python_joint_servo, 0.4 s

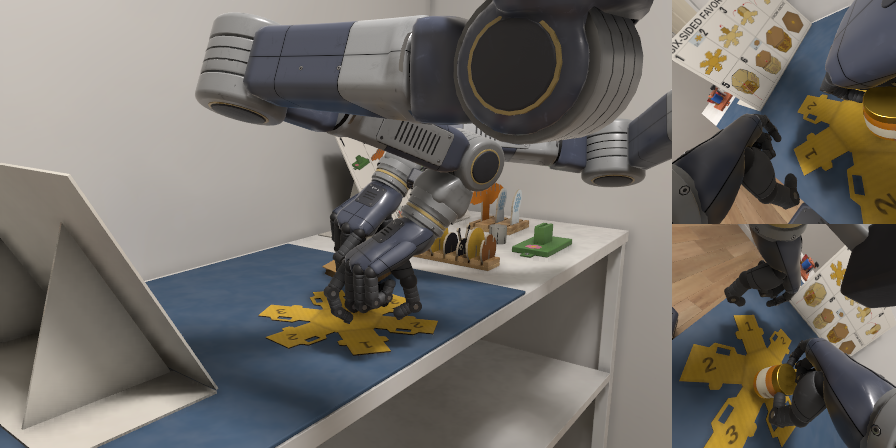R joints 20 69 -78 73 90 -64 -59, 521 32 71, 20 4 -98, -19 98 0, 25, tips 16 19 107, 17 73 107, 6 45 63, -11 43 56, -22 42 51. L joints 12 89 -111 104 72 -105 162, 393 109 53, 0 1 -100, -38 -92 -1, 35, tips 16 -12 111, 15 -81 112, 6 -43 74, -10 -40 66, -22 -39 59. Torso joints 577. Base. Camera -196 596 340, 79 -58 -21, -59 -81 0
right.servo_j([0.350, 1.205, -1.366, 1.281, 1.572, -1.113, -1.037])
right.gripper.move(0.025)
right.move_thumb(0.016, 0.019, 0.107)
right.move_index(0.017, 0.073, 0.107)
right.move_middle(0.006, 0.045, 0.063)
right.move_ring(-0.011, 0.043, 0.056)
right.move_little(-0.022, 0.042, 0.051)
left.servo_j([0.204, 1.562, -1.940, 1.820, 1.259, -1.838, 2.823])
left.gripper.move(0.035)
left.move_thumb(0.016, -0.012, 0.111)
left.move_index(0.015, -0.081, 0.112)
left.move_middle(0.006, -0.043, 0.074)
left.move_ring(-0.010, -0.040, 0.066)
left.move_little(-0.022, -0.039, 0.059)
torso.move(0.577)
base.move(0.000, 0.000, 0.000)

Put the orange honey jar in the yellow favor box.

right.servo_j([0.227, 1.179, -1.327, 1.114, 1.648, -1.172, -1.301])
right.gripper.move(0.010)
right.move_thumb(0.017, 0.029, 0.104)
right.move_index(0.018, 0.064, 0.104)
right.move_middle(0.006, 0.045, 0.062)
right.move_little(-0.021, 0.041, 0.051)
left.servo_j([0.208, 1.563, -1.938, 1.823, 1.258, -1.836, 2.819])
left.move_thumb(0.016, -0.013, 0.110)
left.move_little(-0.021, -0.039, 0.059)
